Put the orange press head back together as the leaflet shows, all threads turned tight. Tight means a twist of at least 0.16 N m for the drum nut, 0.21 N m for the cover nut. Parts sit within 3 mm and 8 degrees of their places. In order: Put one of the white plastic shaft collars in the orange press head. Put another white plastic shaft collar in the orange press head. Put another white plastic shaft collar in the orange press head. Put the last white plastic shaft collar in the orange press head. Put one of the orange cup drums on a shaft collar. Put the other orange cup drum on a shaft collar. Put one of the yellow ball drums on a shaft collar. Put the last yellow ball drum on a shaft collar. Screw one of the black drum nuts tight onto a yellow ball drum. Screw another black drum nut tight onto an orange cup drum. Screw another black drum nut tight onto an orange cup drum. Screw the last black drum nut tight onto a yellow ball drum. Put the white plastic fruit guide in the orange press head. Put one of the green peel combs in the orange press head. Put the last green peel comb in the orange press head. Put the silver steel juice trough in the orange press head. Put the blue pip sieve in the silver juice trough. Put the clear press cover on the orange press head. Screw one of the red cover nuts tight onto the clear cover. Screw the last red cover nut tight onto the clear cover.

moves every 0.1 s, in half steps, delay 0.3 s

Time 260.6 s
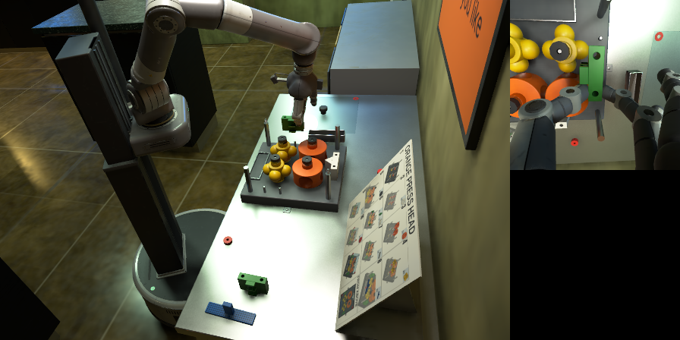C539 R514671526490599509530495595013t500481675i530595676m500517677r470602674e435560497

R499522502
hold
R500500500
hold
hold
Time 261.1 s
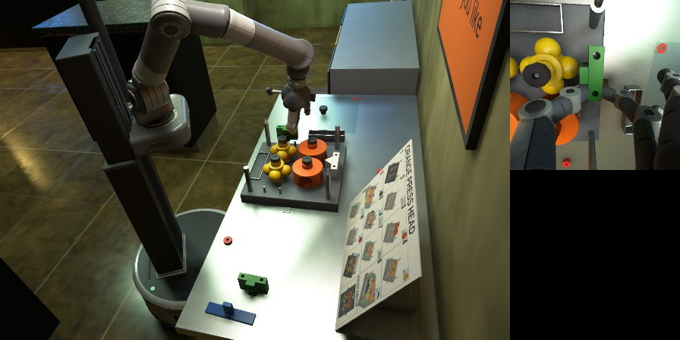C539 R511682530489599509529494595013t500481675i530595676m500517677r470602674e438563495

R498506499
R498512496502498501500
R499516497
R501516498
R499520502
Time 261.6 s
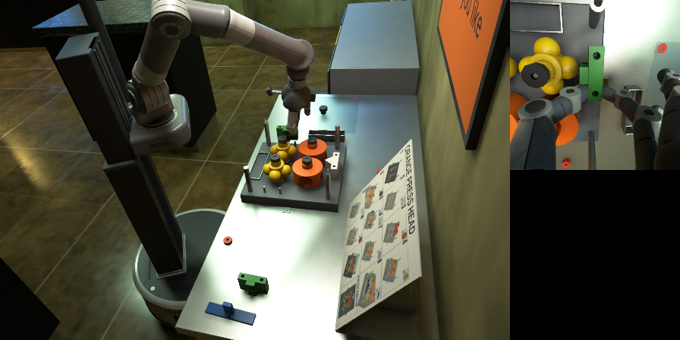C539 R511683530489599509529494595013t500481675i530595676m500517677r470602674e439564495

R497524501
R500524500
R500522500
R500512500
hold
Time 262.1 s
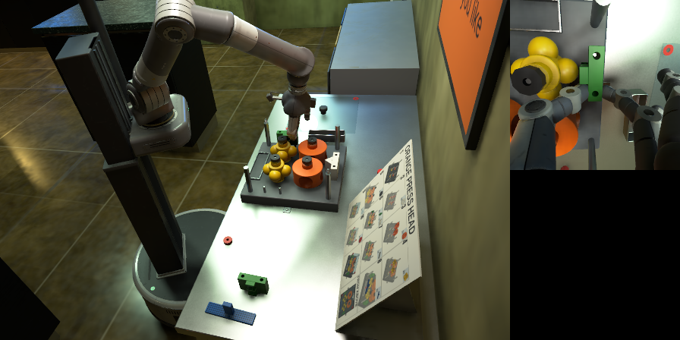C539 R511689529489599510529494596013t500481675i530595676m500517677r470602674e442567493

hold
Rt500513495m500479491r500503498
R500498500t500500499m500499500r500501500
Rt500499500m500501500
Rt500498500m500502500
Rt500497500m500503500
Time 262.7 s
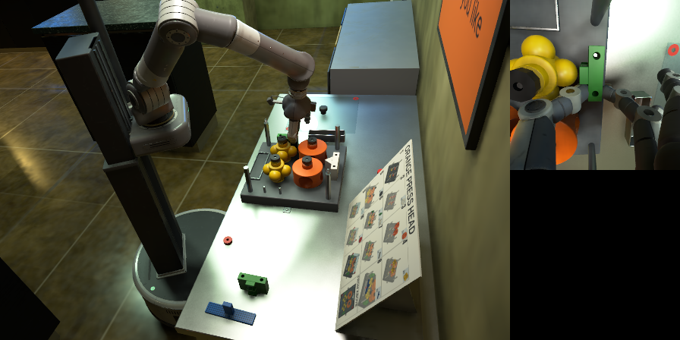C539 R511691529489599510529494596014t500480675i530595676m500517678r470601675e442567493

R500496500t500495500i500508496m500505500r500507496
R500488500t500495500i500517491m500505500r500513491
R500480500t500497500i500517490m500503500r500511492
R500486500i500516489r500510493
R500494500i500512491r500512491
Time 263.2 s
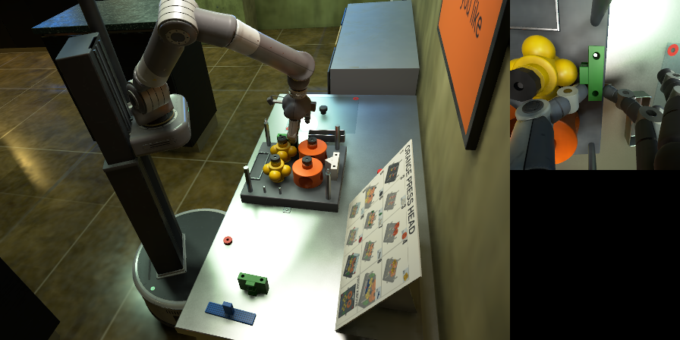C539 R511690529489599510529494596024t500476675i530599675m500522678r470605672e442567493

R500500500i500512491r500510492
Rr500507494
R500496500t500495500m500504500
R500478500t500490500i500502498m500510500
R499456494m500509500
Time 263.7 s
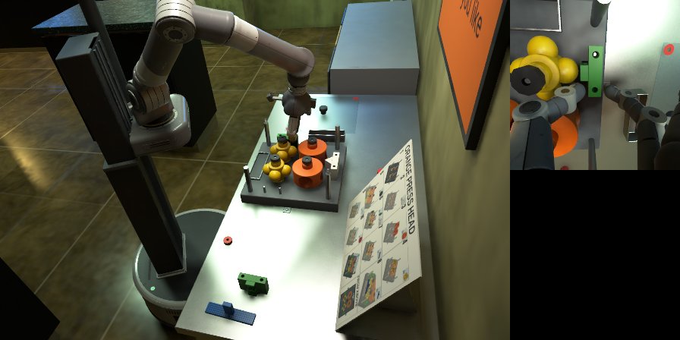C539 R511688529489599510529494596028t500474675i530622660m500524678r470621660e441566494

R494436482
R491428466e455472500
R486440439e451478491
R480458415500502500500e453482485
R479476402
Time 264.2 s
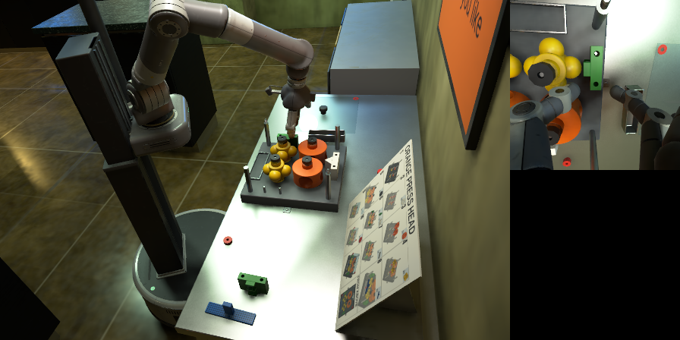C539 R510676526489599510528494596046t500464676i530625657m500533678r470625657e433560495

R478494396
R478508396
R475516397
R475518397
R477520398e480518464
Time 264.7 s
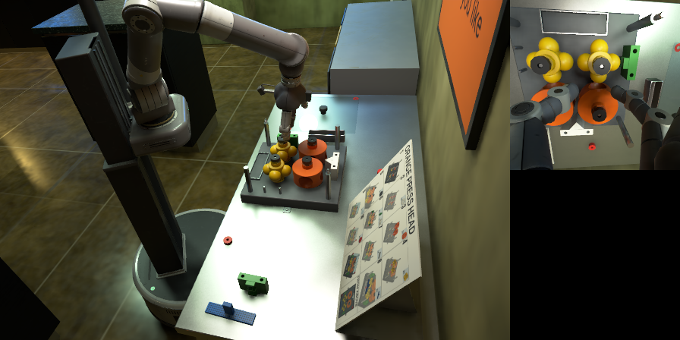C539 R505669502490599510529493595047t500464676i530625657m500534678r470625657e422558490

R478522399e482522461
R477522398
R475520400498502499500
R477520401
R477520398
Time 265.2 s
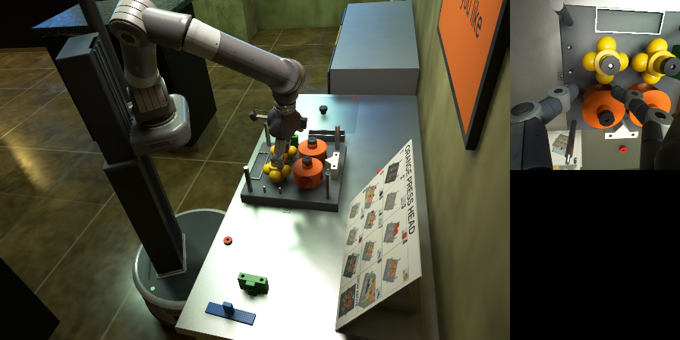C539 R498674473489599510529493595047t500464676i530625657m500534678r470625657e417563479

R478522399
R475522400e491536461
R477520398
R477520398
R477522401
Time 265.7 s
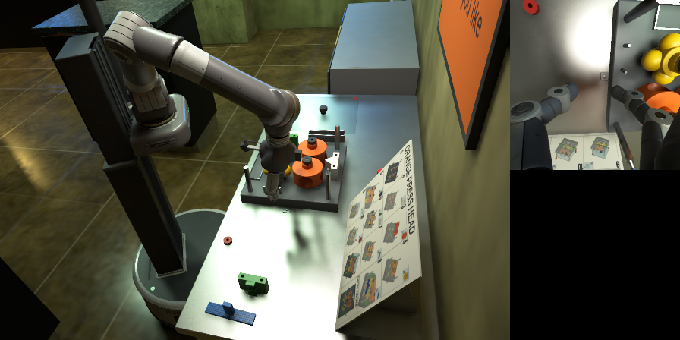C539 R491680445490599510530493595047t500464676i530625657m500534678r470625657e415571470

R477522401
R477520398
R478520399e504554467
R478520404498502499500
R479518413
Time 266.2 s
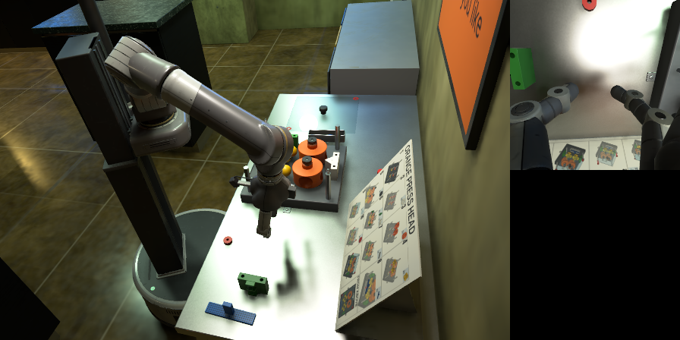C539 R484686416490599511530493595047t500464676i530625657m500534678r470625657e416584460

R485516427
R488512443
R492508457
R495504478
R497502493
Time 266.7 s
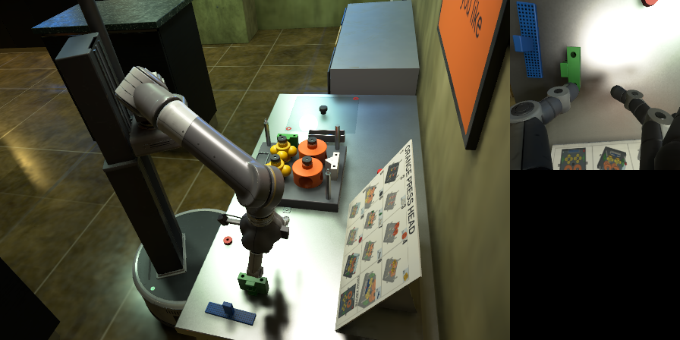C539 R479691392490599511531493595047t500464676i530625657m500534678r470625657e420599453

R500498500
hold
R500500500498500499500
R500500500
R500506500t500504500m500495500
